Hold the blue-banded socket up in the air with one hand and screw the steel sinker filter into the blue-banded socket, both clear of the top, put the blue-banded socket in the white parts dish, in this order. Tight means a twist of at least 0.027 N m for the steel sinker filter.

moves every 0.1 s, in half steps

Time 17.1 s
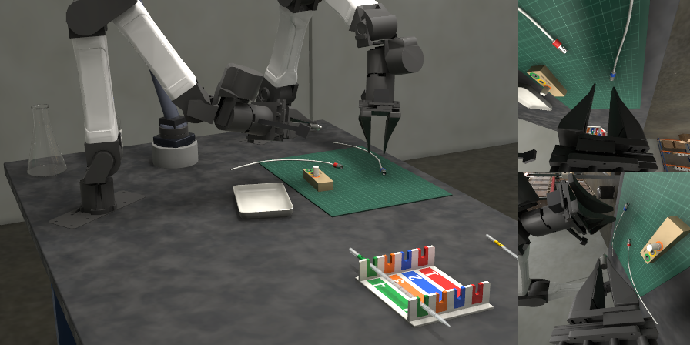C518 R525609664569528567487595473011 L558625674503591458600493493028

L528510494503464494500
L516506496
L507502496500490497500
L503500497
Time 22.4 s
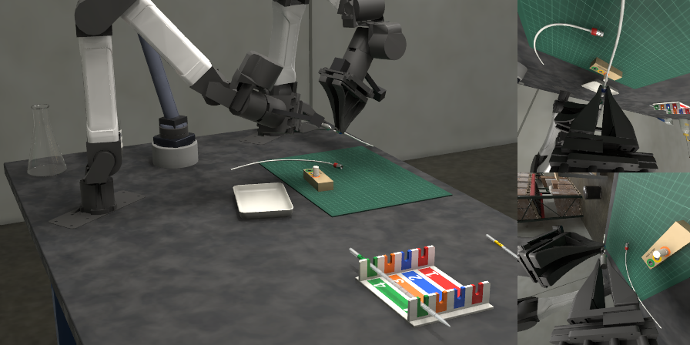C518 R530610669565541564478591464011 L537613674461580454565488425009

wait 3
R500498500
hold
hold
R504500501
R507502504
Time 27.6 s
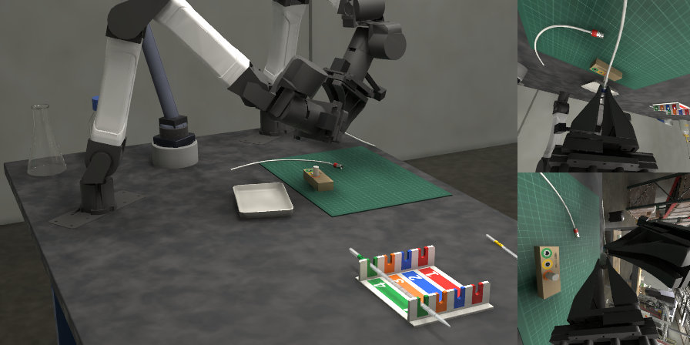C518 R532611671565542564540410518011 L537614674462580454565488425009

R496490493583552581500
R497490494556534554500
R499492499527516524500
hold
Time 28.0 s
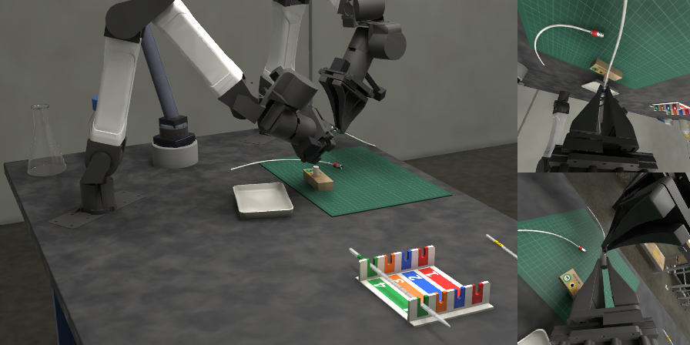C518 R532610670565542564569433473011 L537613674462580454565488425009

R500494500
hold
R500496500501500499500
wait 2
R499496501468484467500
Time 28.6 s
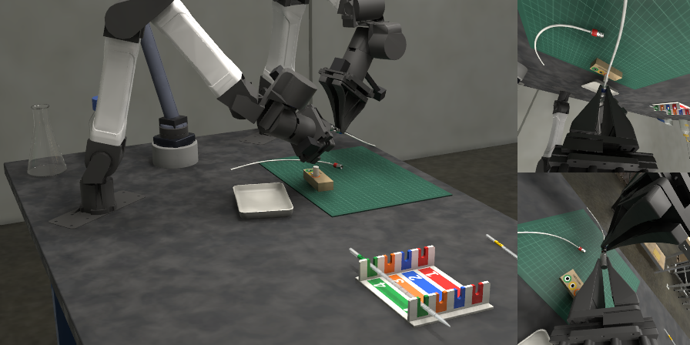C518 R532610670565541564569433472011 L537613674461580454565488425009

R499494501432468438500
R500492500411460416500
R499490499410460409500
R496494499411458408500
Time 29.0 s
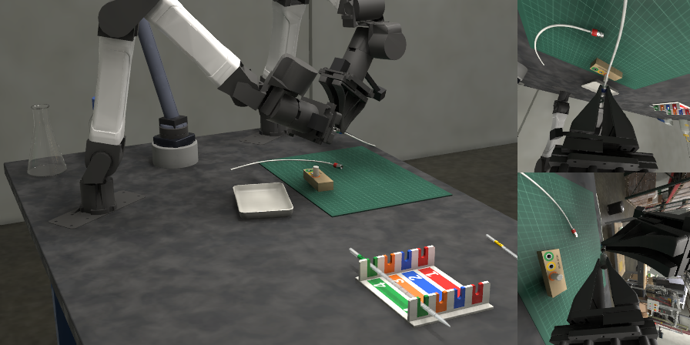C518 R531609670570541559532409525011 L537613674461580454565488425009

R496494499412458407500
R494496500414456405500
R493496501418454404500
R493496499421452404500
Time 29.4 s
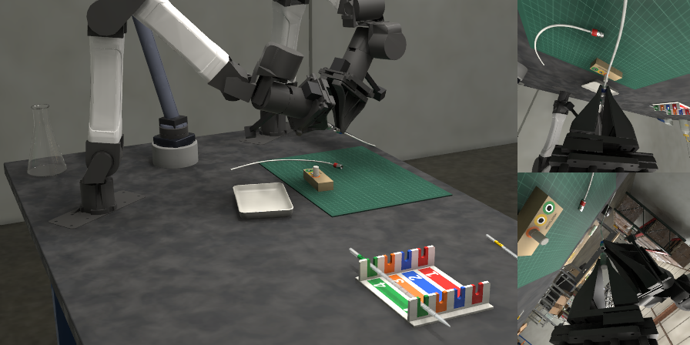C518 R530609670575530559469437571011 L537613674461580454565488425009

R494496497421450404500
R496498499421446407500
R497498500420446411500
R499496501418444412500
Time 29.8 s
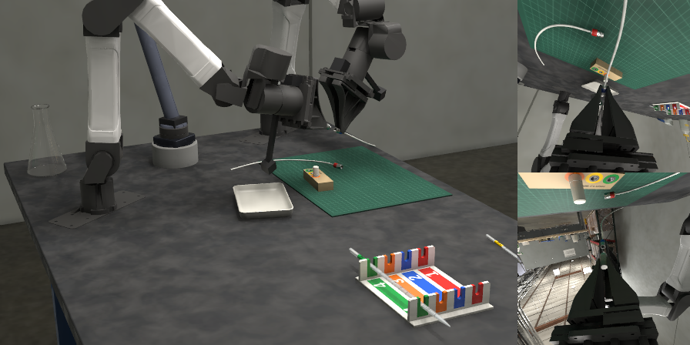C518 R529609669567522571427508567011 L537613674461580454565488425009

R501494501418446412500
R501496501418446412500
R501496501418446412500
R501498499417448414500
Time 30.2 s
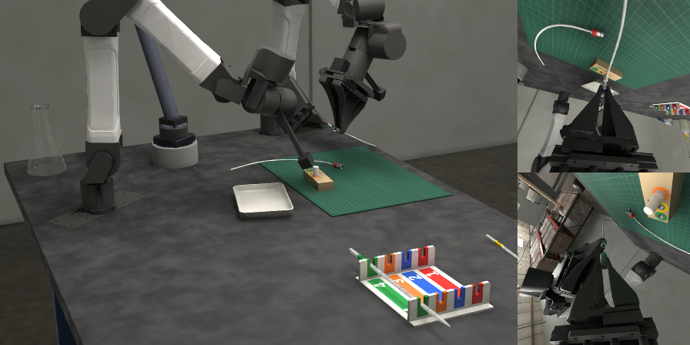C518 R529609669555529578435574518011 L537613674461580454565488425009

R504500499421452421500
R506500503448468448500
R508502506
R510504507493496493500
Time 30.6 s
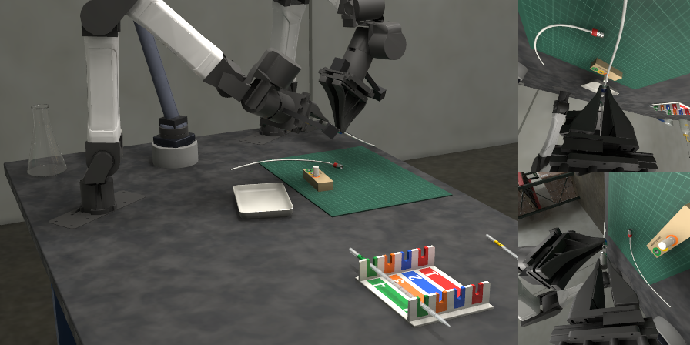C518 R530609669550539577467591476011 L537613674461580454565488425009

R508506506
R507504504
R506502503
hold
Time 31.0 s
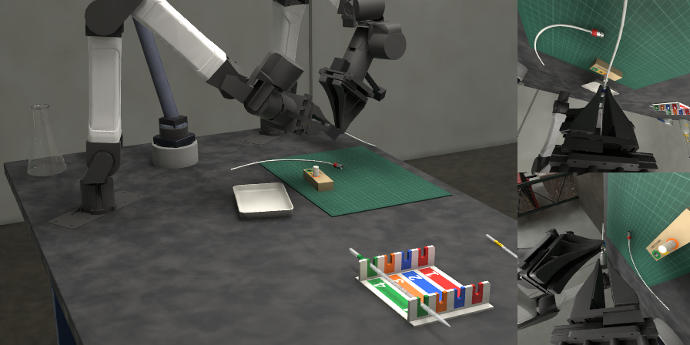C518 R531610670550540577467591475011 L537613674461580454565488425009

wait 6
R504498501
R506498503
R507498504
R510500504501500499500
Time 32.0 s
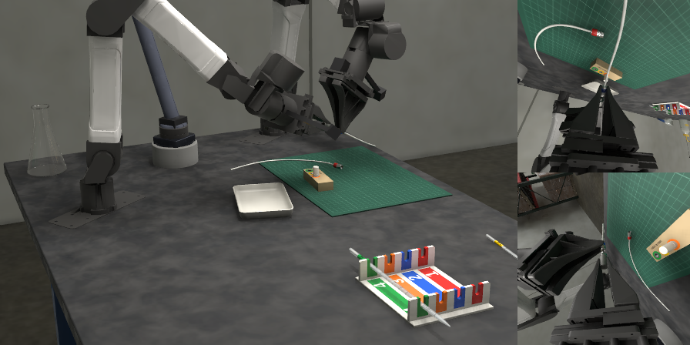C518 R531610671550540577467591475011 L537613674461580454565488425009

R511500506
R510500507
R510500507
R510500507
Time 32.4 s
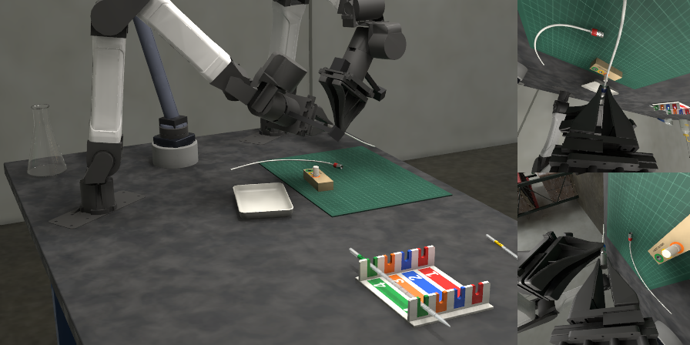C518 R533611672549539578467591475011 L537613674462580454565488425009

R508500506
R508498506
R507498504
hold
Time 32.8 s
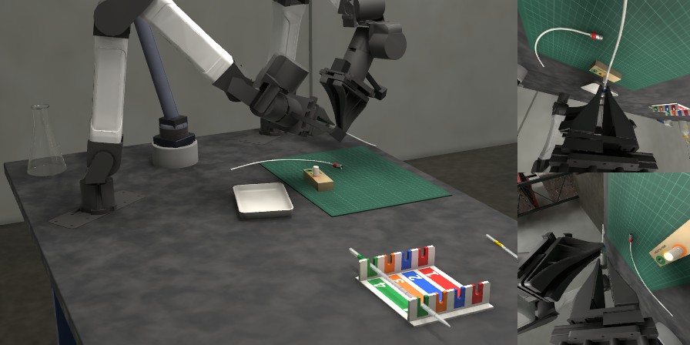C518 R534612673549539578466591475011 L538614675463581454565488425009

hold
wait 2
R503498503530518530500
R500500503561536561500
R500502503580550581500
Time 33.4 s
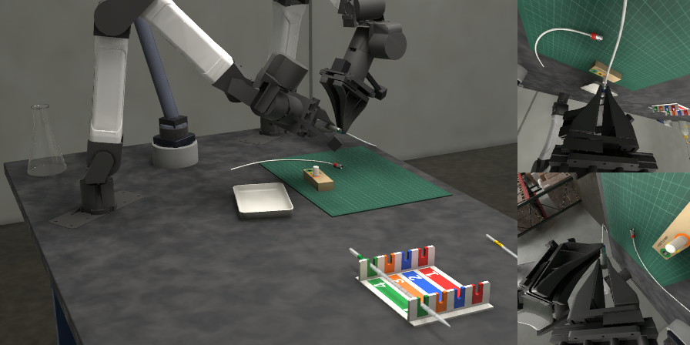C518 R533612673551535579449586495011 L538614675463581455565488425009

R501502499585556585500
R501500496583556586500
R501500496583556586500
R501500499585556585500
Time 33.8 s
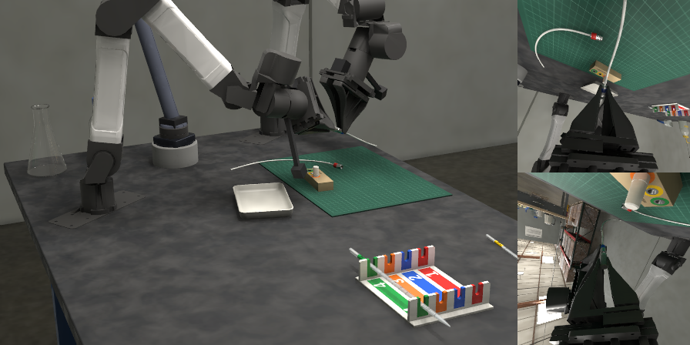C518 R533612672563523574423534554011 L538614675463581455565488425009

R501500499585556585500
R501500499585556585500
R501500499585556588500
R504500499588558588500
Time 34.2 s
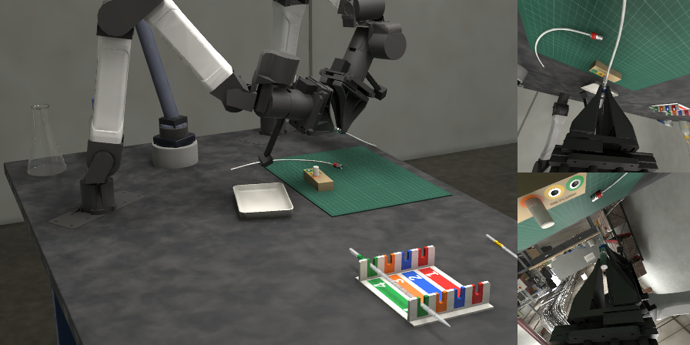C518 R533611672575523562450458576011 L538614675463581455565488425009

R504498499588558588500
R503494497586558586500
R501492496586556586500
R499492493586556586500
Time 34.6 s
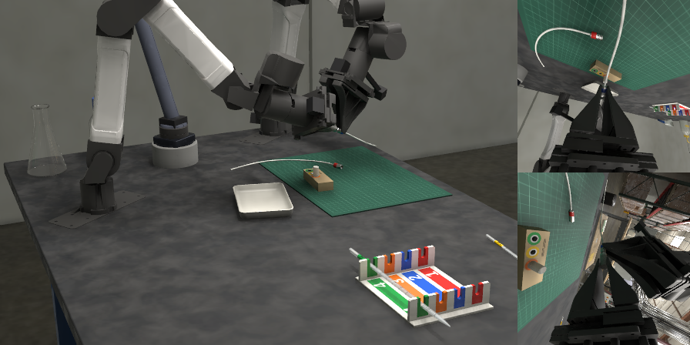C518 R533611672579535550512411543011 L538614674462581454565488425009

R499492493586556586500
R497492492588556588500
R496492493583552581500
R497494494556534554500
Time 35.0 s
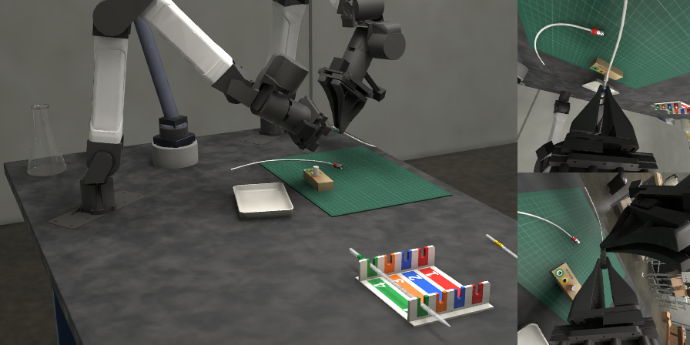C518 R533610671573551547564426480011 L537613674461580454565488425009

R500494497528516525500
hold
R500494500
hold
hold
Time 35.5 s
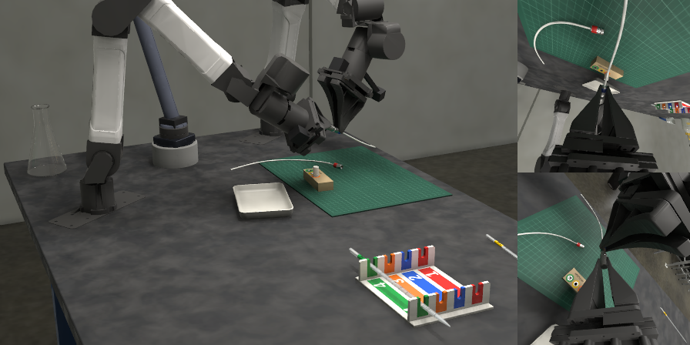C518 R533610671570553548570437467011 L537613674461579453564488425009

R501498501484490484512
R503500503468480467500
R501502504448464445500
R499502501436450431500
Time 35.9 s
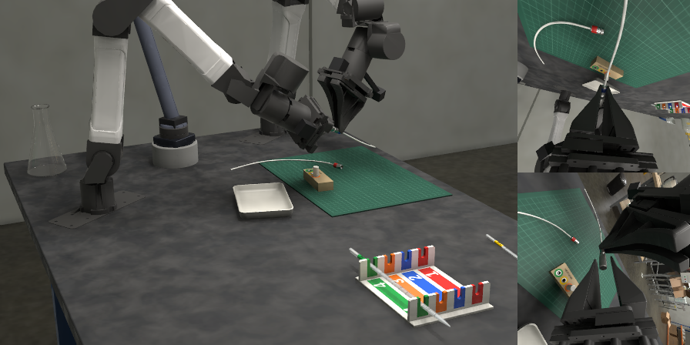C518 R533610671574547548556417495023 L537613674461579453564488425009

R499502504427440421500
R500502503422438419500
R499500504418436418500
R496500507417436419500
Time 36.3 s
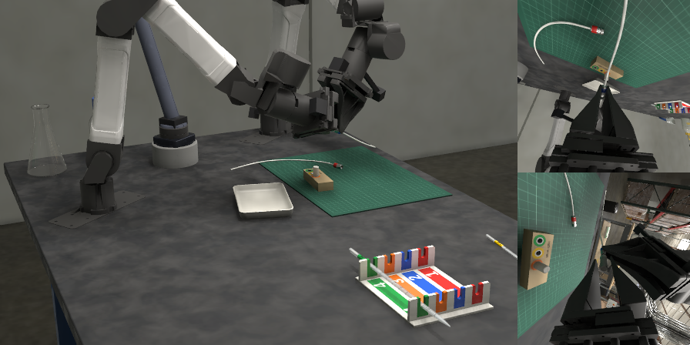C518 R532610672574536557501415553023 L537613674461579453564488425009

R497500506414436419500
R499500501412438421500
R501500499411442422500
R503502497410444423500
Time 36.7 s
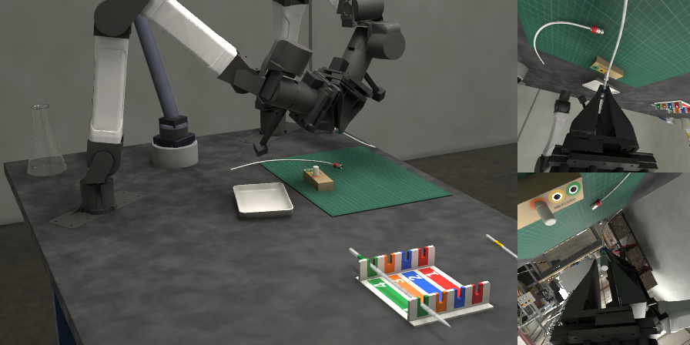C518 R532611672568536564443470577023 L537613674461579453564488425009

R501504499410446423500
R501504499408448422500
R504500499411448419500
R504498499414448416500
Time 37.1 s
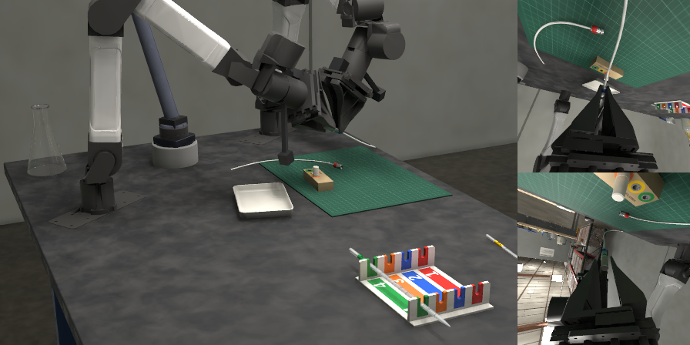C518 R533611672565541564425545548023 L537613674461579453564488425009

R504496499415448415500
R504494499417448414500
R504494496415448412500
R503496497427454424486
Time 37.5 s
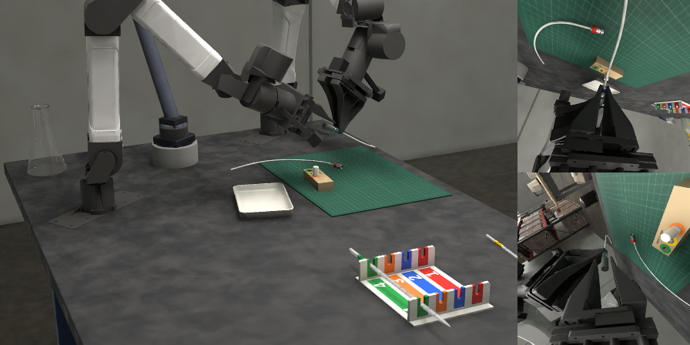C518 R533611671565541564457589487023 L537613674461579453564488425009

R501498501477486477500
R500500503537522537500
R500502500575548575500
R496504501586554586500
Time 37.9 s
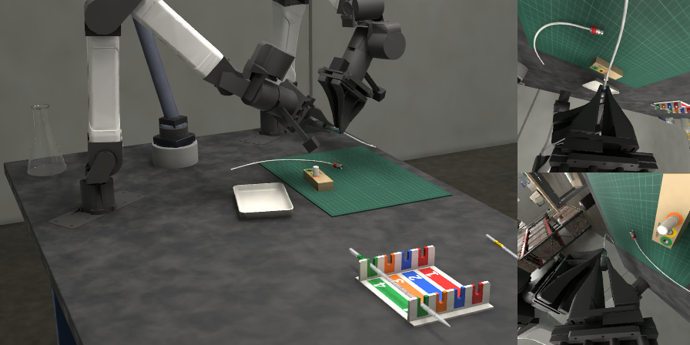C518 R533612671565541564438577514012 L537613674461579453565488425009

R494502503588556591497
R494500503589556592500
R494500503589556592500
R494498503589556589500
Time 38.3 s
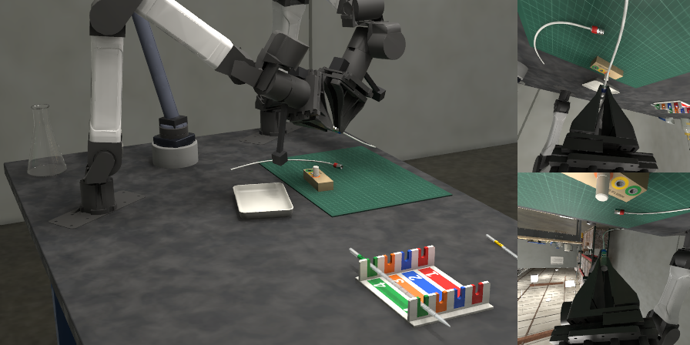C518 R533612672565541564427511567012 L537613674461579453565488425009

R494496503590556591500
R496496504589554589500
R497496503590554591500
R499496501589554589500
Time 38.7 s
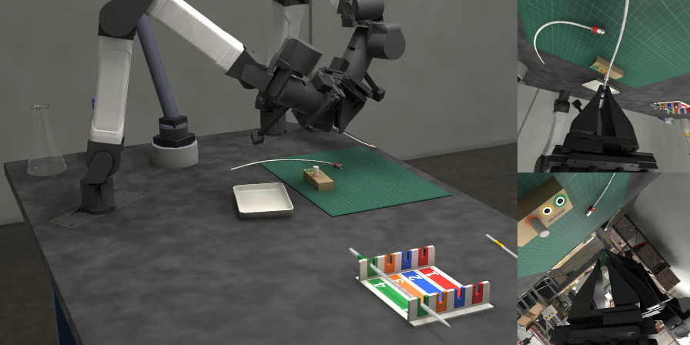C518 R532611672566540564470436571012 L537613674461579453565488425009

R499494501589554589500
R499494501589554589500
R500494500589552586500
R500494500590552588500
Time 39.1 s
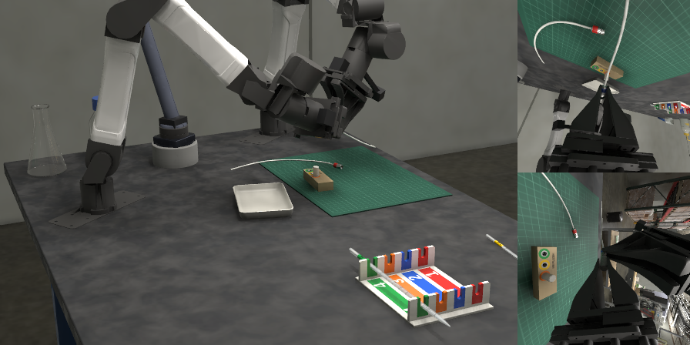C518 R532610672566541564535409522012 L537613674461579453565488425009

R501494501589554586500
R501494501585550582500
R501496501556534554500
R501496501527516524500
